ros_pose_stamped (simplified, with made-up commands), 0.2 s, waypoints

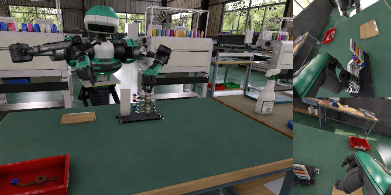R 498 -208 205, 17 32 -93, 88 -48 -1, 26, tips 15 18 124, 15 75 126, 7 43 74, -10 40 66, -21 40 59. L 604 47 162, 0 0 -100, -27 96 0, 18, tips 16 -24 125, 16 -69 125, 7 -45 63, -10 -43 56, -22 -42 51. Base. Camera 1396 -486 428, -79 52 -31, 54 84 3
right_pose: {position: {x: 0.4984, y: -0.2079, z: 0.2047}, orientation: {x: -0.845, y: -0.502, z: -0.156, w: 0.097}}
right_gripper: {position: 0.0257}
right_thumb: {thumb_x: 0.0150, thumb_y: 0.0184, thumb_z: 0.1242}
right_index: {index_x: 0.0154, index_y: 0.0751, index_z: 0.1256}
right_middle: {middle_x: 0.0066, middle_y: 0.0432, middle_z: 0.0739}
right_ring: {ring_x: -0.0098, ring_y: 0.0405, ring_z: 0.0659}
right_little: {little_x: -0.0210, little_y: 0.0396, little_z: 0.0593}
left_pose: {position: {x: 0.6036, y: 0.0466, z: 0.1617}, orientation: {x: 0.137, y: -0.991, z: 0.001, w: 0.000}}
left_gripper: {position: 0.0182}
left_thumb: {thumb_x: 0.0160, thumb_y: -0.0238, thumb_z: 0.1247}
left_index: {index_x: 0.0156, index_y: -0.0690, index_z: 0.1254}
left_middle: {middle_x: 0.0068, middle_y: -0.0451, middle_z: 0.0626}
left_ring: {ring_x: -0.0099, ring_y: -0.0431, ring_z: 0.0558}
left_little: {little_x: -0.0218, little_y: -0.0415, little_z: 0.0507}
base: {forward: 0.0000, left: 0.0000, turn_left: 0.000}

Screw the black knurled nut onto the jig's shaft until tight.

right_pose: {position: {x: 0.4987, y: -0.2081, z: 0.2045}, orientation: {x: -0.845, y: -0.502, z: -0.156, w: 0.097}}
right_gripper: {position: 0.0263}
right_thumb: {thumb_x: 0.0151, thumb_y: 0.0181, thumb_z: 0.1243}
right_index: {index_x: 0.0155, index_y: 0.0756, index_z: 0.1255}
right_middle: {middle_x: 0.0066, middle_y: 0.0431, middle_z: 0.0733}
right_ring: {ring_x: -0.0098, ring_y: 0.0405, ring_z: 0.0653}
right_little: {little_x: -0.0208, little_y: 0.0396, little_z: 0.0592}
left_pose: {position: {x: 0.6147, y: 0.0515, z: 0.1624}, orientation: {x: 0.152, y: -0.988, z: -0.002, w: 0.004}}
left_gripper: {position: 0.0215}
left_thumb: {thumb_x: 0.0161, thumb_y: -0.0213, thumb_z: 0.1242}
left_index: {index_x: 0.0155, index_y: -0.0731, index_z: 0.1254}
left_middle: {middle_x: 0.0068, middle_y: -0.0451, middle_z: 0.0625}
left_ring: {ring_x: -0.0100, ring_y: -0.0433, ring_z: 0.0558}
left_little: {little_x: -0.0214, little_y: -0.0415, little_z: 0.0506}
base: {forward: 0.0000, left: 0.0002, turn_left: 0.000}
